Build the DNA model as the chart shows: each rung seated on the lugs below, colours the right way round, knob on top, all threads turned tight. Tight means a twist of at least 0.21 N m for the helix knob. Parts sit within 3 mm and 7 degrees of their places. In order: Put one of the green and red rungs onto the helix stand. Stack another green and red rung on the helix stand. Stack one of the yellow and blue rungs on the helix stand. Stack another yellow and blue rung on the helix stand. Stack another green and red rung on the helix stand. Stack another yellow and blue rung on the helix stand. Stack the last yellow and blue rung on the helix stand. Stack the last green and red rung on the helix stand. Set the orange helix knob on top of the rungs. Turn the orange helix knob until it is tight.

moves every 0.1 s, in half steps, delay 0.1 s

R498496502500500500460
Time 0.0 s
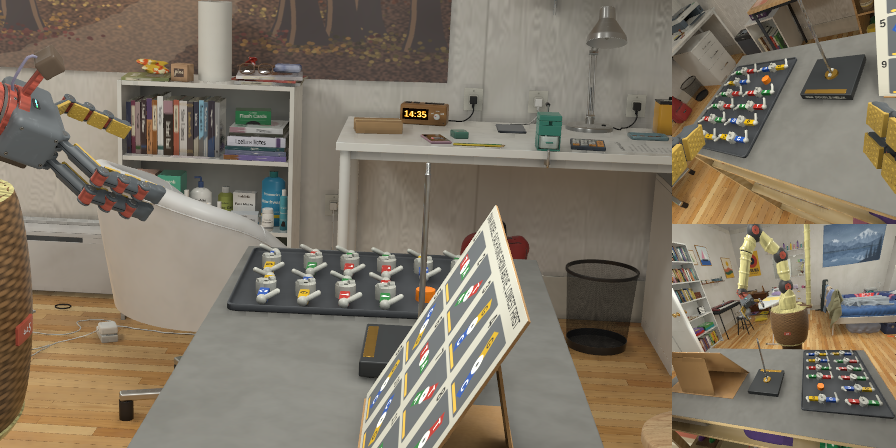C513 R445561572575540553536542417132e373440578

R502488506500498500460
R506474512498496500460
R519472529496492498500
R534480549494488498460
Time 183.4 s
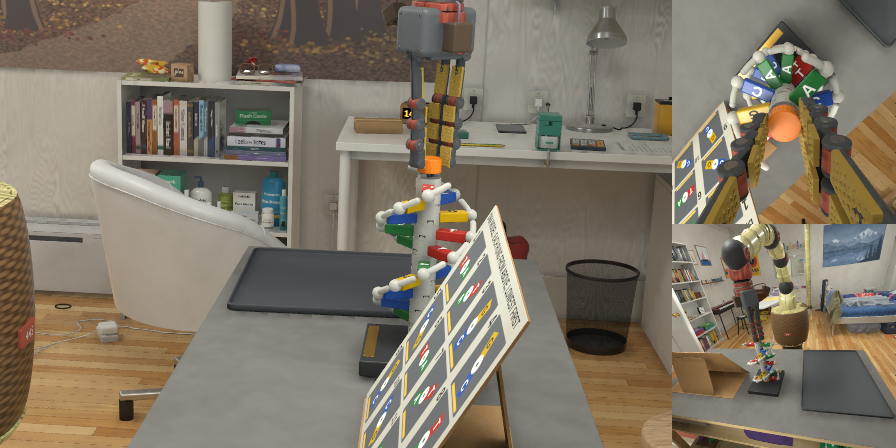C513 R531559602500600501588500547027e429462612

R498498496498612500500
R498498496498614500500
R498498496498614500500
R498498496498612502500
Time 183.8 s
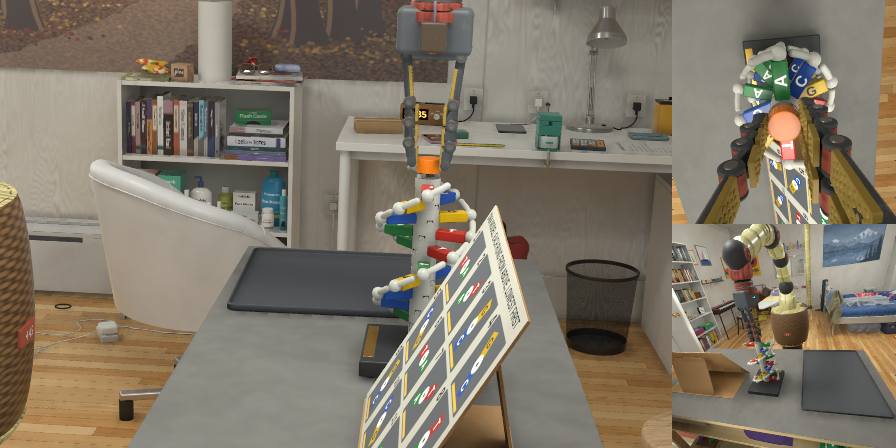C513 R531559602501600500594500466027e429462613

R498498496498612502500
R496498496498614500500
R496498496500602500500
R496498496500582500500
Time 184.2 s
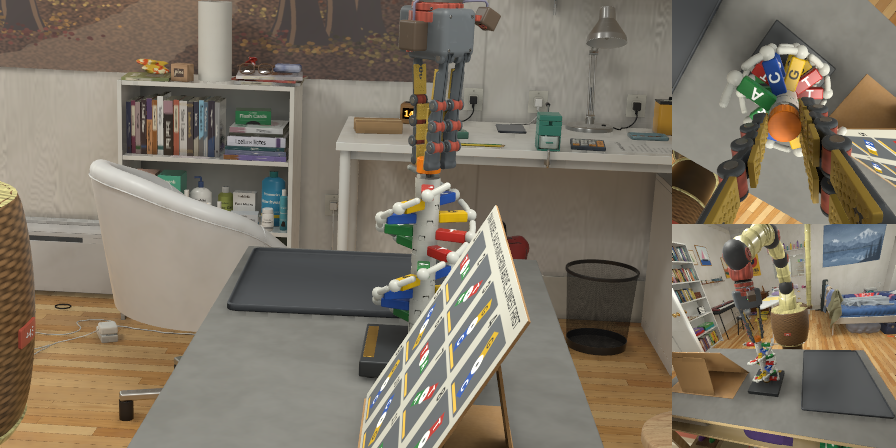C513 R531559602500600500541500409027e429461613

R496496496500554500500
R496496496500524500500
hold
hold
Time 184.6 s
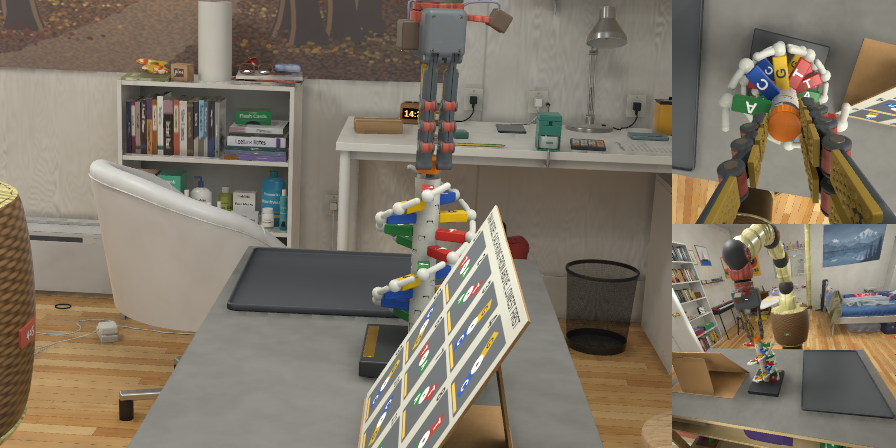C513 R531559602500600500517500402027e429461613

R496496496500500500511
hold
hold
hold
hold
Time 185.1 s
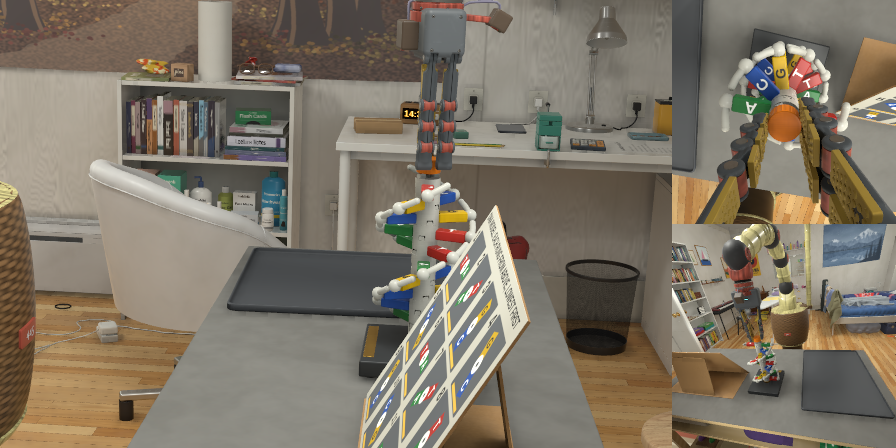C513 R531559602500600500517500401029e429461613

hold
hold
hold
R498498500500494500500
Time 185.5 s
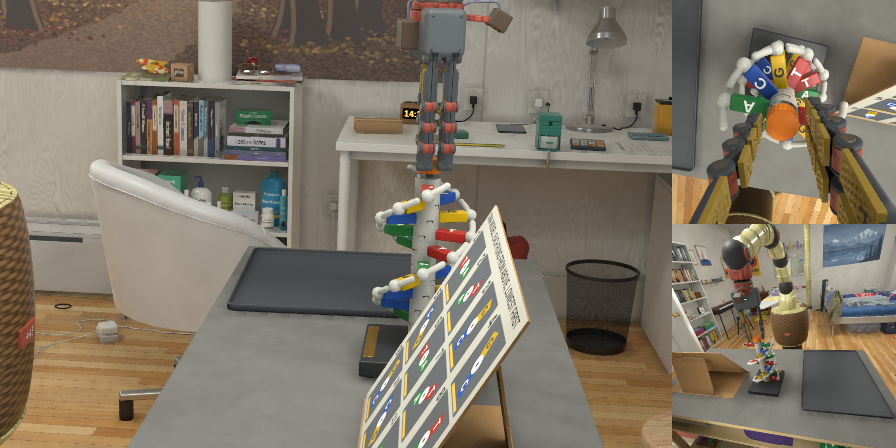C513 R531559602500600500517500401038e429461613

R496498500500474500500
R496496498500448500500
R496496498500420500500
R498496498500398500500
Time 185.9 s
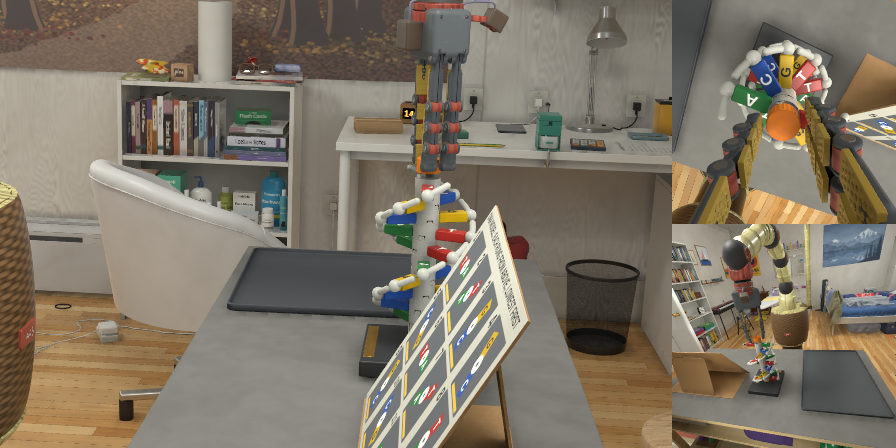C513 R531559602500600500543500410038e429461613

R498498500500390500500
R498496500500388500500
R496496498502386500500
R496496498502386500500
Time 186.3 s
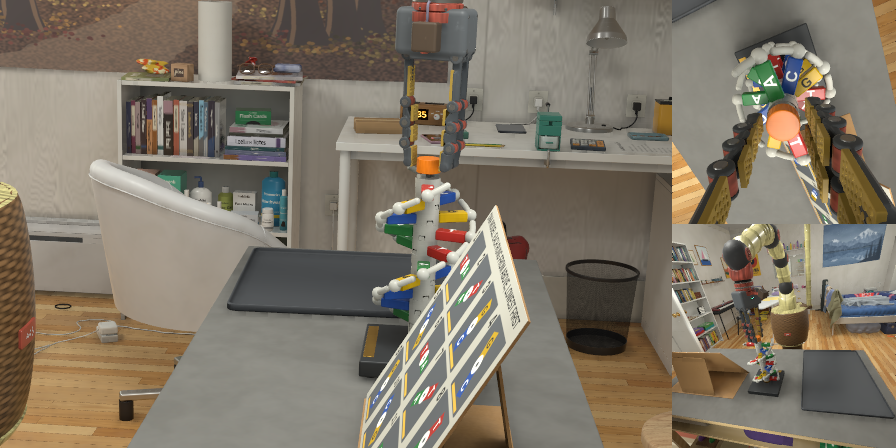C513 R531559602500600500598500479038e429461613

R496498498500388500500
R498496498500388500500
R498496498500388500500
R498496498500388500500
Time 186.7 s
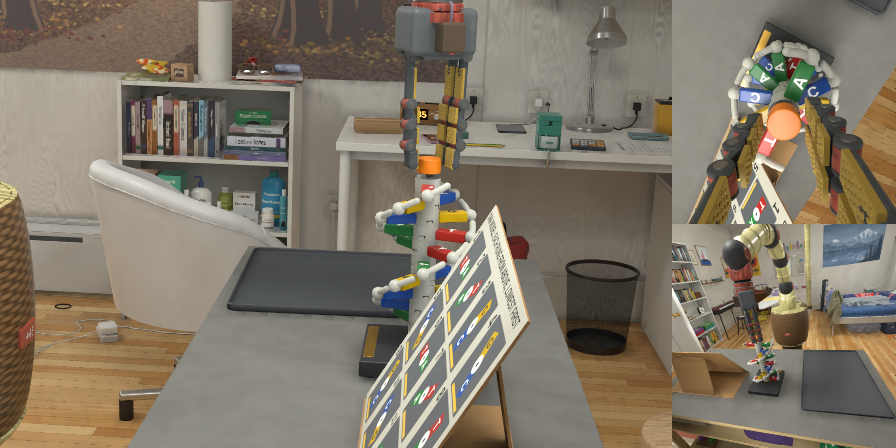C513 R531559602500600500587500549038e429461613

R496498500500386500500
R496496500500386500500
R496498498500388500500
R498496498500388500500
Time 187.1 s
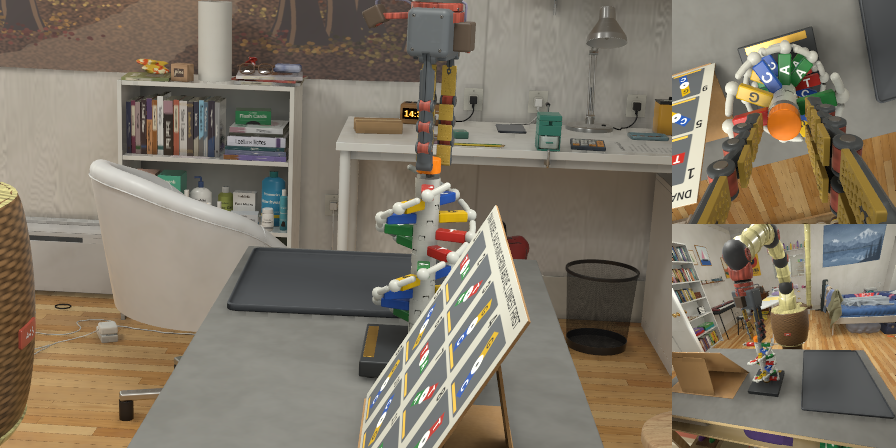C513 R531559602500600500522500597038e429461613

R498498498500388500500
R498496500500388500500
R496498500500388500500
R496496498500386500500
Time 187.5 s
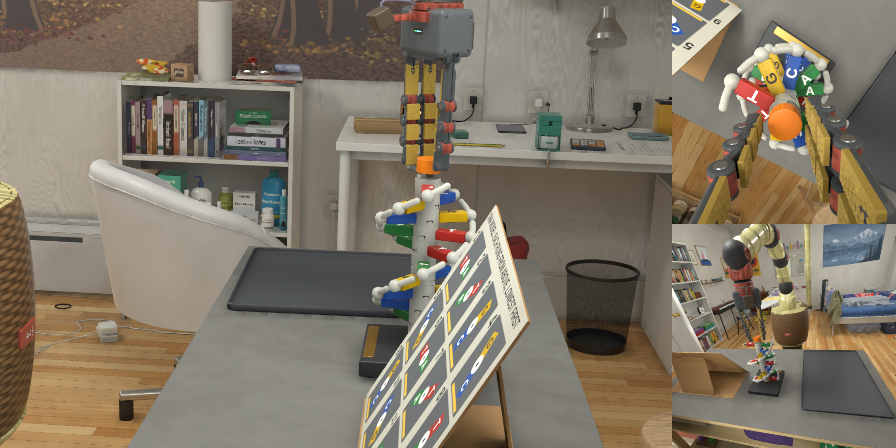C513 R531559602500600500435500576038e429461613

R496496498500386500500
R498496498500388500500
R498498498500388500500
R498498498500388500500
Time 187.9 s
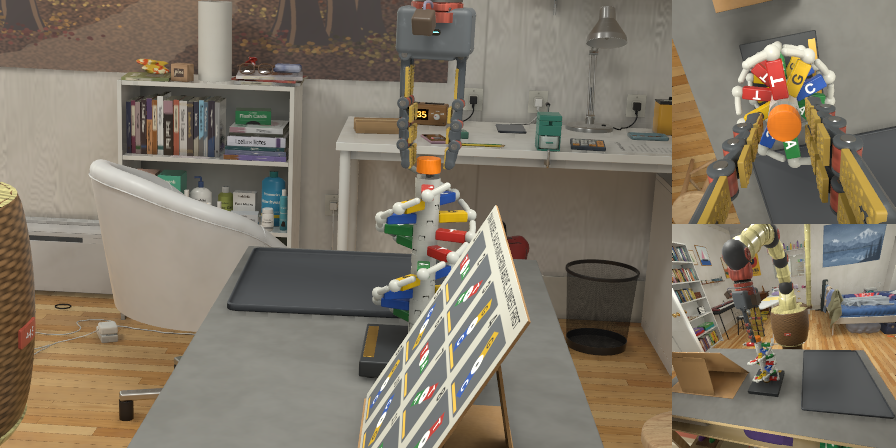C513 R531559602500600500400500503038e430461613

R496496500500388500500
R496496500500390500500
R498496500500408500500
R498496498500430500462
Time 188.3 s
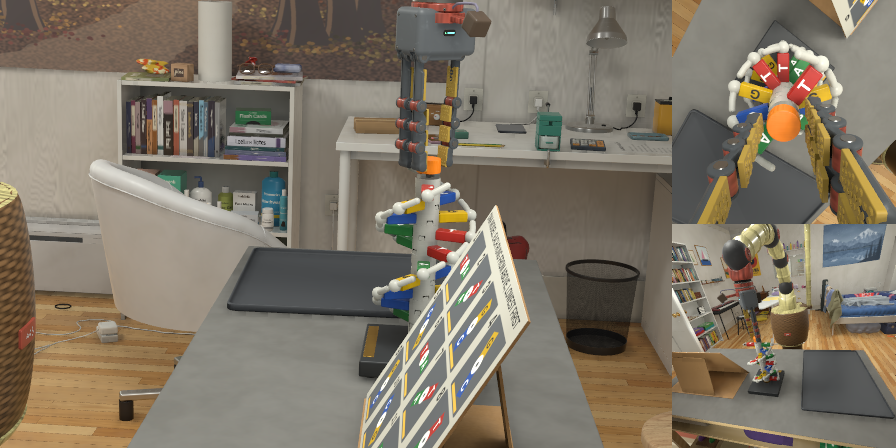C513 R531559602500600500426500433038e430461613

R498496498500462500500
hold
hold
hold
